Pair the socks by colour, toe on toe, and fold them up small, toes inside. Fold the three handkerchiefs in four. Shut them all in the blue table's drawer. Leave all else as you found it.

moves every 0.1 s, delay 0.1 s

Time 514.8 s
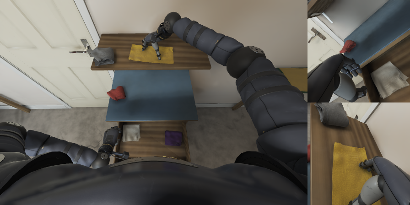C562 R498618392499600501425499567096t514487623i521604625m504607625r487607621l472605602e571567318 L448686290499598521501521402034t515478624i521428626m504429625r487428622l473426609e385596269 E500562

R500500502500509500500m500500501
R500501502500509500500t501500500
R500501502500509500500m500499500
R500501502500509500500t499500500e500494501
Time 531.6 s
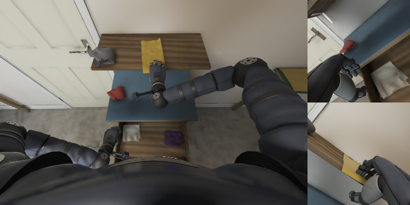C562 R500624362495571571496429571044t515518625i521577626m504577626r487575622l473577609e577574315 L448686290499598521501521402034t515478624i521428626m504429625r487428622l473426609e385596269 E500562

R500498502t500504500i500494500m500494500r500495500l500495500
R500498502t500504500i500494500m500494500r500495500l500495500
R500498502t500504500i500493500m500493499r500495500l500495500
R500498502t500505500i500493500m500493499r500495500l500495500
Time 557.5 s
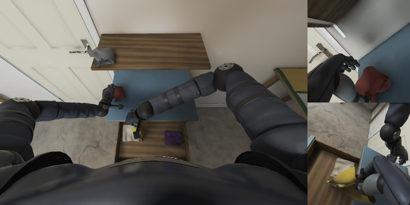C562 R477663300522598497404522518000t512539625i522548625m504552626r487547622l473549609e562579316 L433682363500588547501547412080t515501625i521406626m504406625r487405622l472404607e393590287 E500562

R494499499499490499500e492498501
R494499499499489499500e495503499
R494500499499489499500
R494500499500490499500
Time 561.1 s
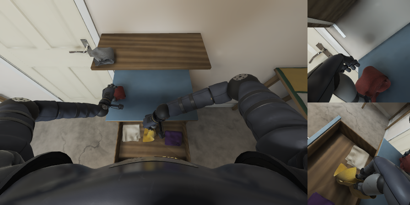C562 R501682301525597500403525499000t512539625i522548625m504552626r487547622l473549609e580587309 L433682363500588547501547412080t515501625i521406626m504406625r487405622l472404607e393590287 E500562

R510511500
R507512500
R506512500e499504498
R506512500501500499500e498503498
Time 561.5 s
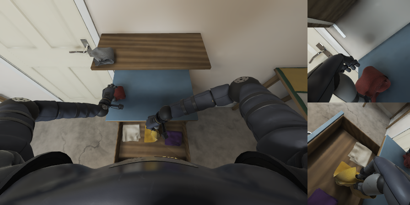C562 R505688301526596500404526499000t512539625i522548625m504552626r487547622l473549609e581588308 L433682363500588547501547412080t515501625i521406626m504406625r487405622l472404607e393590287 E500562

R505512500
R505513499
R506512500500500499500
R506511500
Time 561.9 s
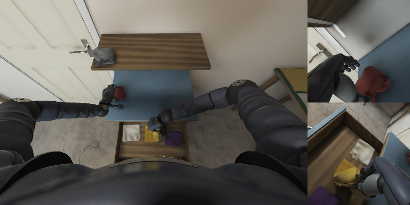C562 R507693301527596500404527499000t512539625i522548625m504552626r487547622l473549609e580591307 L433682363500588547501547412080t515501625i521406626m504406625r487405622l472404607e393590287 E500562

R503507500
hold
hold
hold
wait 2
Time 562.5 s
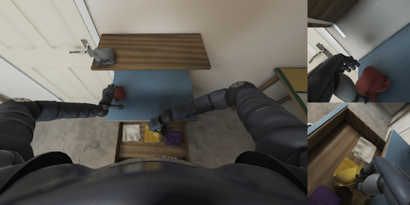C562 R508695301528596501404528499000t512539625i522548625m504552626r487547622l473549609e580592306 L433682363500588547501547412080t515501625i521406626m504406625r487405622l472404607e393590287 E500562

hold
R501505500
R502511500
R502514500
R502513500
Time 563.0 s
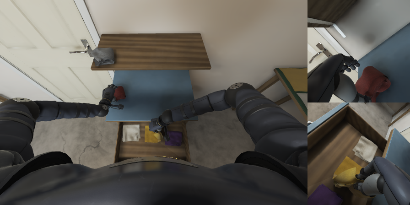C562 R509699301528596500404528499000t512539625i522548625m504552626r487547622l473549609e579594305 L433682363500588547501547412080t515501625i521406626m504406625r487405622l472404607e393590287 E500562

R502513500
R501513500
R499512500
R497512500
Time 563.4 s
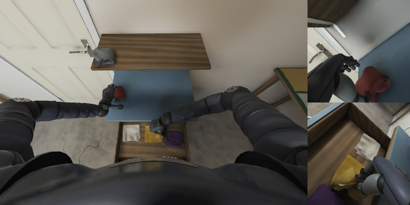C562 R509704301528596500404528499000t512539625i522548625m504552626r487547622l473549609e577597304 L433682363500588547501547412080t515501625i521406626m504406625r487405622l472404607e393590287 E500562

R496511499500500499500
R495511500
R496511500
R495511500500500499500
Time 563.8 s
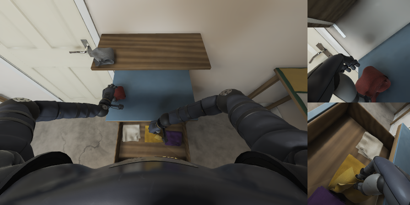C562 R507710301529596500404529499000t512539625i522548625m504552626r487547622l473549609e573600302 L433682363500588547501547412080t515501625i521406626m504406625r487405622l472404607e393590287 E500562

R493510500e492512493
R490510500500500499500e493515489
R490510500500500498500e491514489
R489509500e488512491
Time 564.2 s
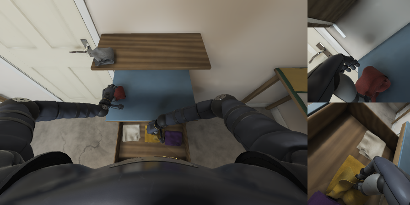C562 R504714301531595500405531499000t512539625i522548625m504552626r487547622l473549609e568605299 L433682363500588547501547412080t515501625i521406626m504406625r487405622l472404607e393590287 E500562

R489509500501500499500e489512490
R489509500500500499500e489513489
R490508499500500498500
R491507500
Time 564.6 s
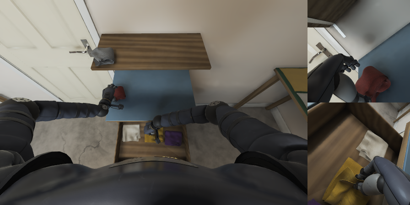C562 R499718301533594500406533499000t512539625i522548625m504552626r487547622l473549609e563610295 L433682363500588547501547412080t515501625i521406626m504406625r487405622l472404607e393590287 E500562

R490507500501500499500
R490507500500500499500
R490506500500500498500
R492506500
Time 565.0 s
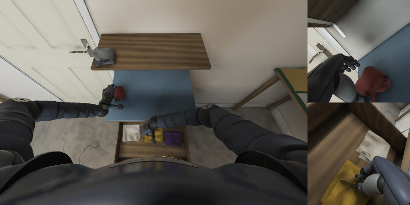C562 R495721301535594500406535499000t512539625i522548625m504552626r487547622l473549609e557612293 L433682363500588547501547412080t515501625i521406626m504406625r487405622l472404607e393590287 E500562

R495504500
R498501500
hold
hold
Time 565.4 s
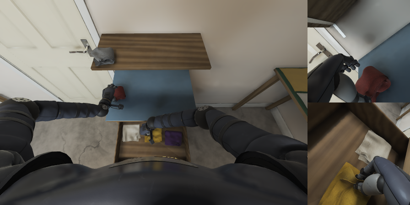C562 R493722301536593500407536499000t512539625i522548625m504552626r487547622l473549609e554612292 L433682363500588547501547412080t515501625i521406626m504406625r487405622l472404607e393590287 E500562

hold
hold
R497502499500500499500
R494505498
R492506498500500499500
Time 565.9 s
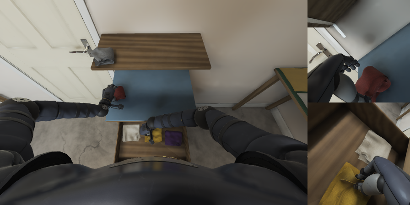C562 R493722301536593500407536499000t512539625i522548625m504552626r487547622l473549609e552613291 L433682363500588547501547412080t515501625i521406626m504406625r487405622l472404607e393590287 E500562

R492505499500500499500
R495503499
hold
hold
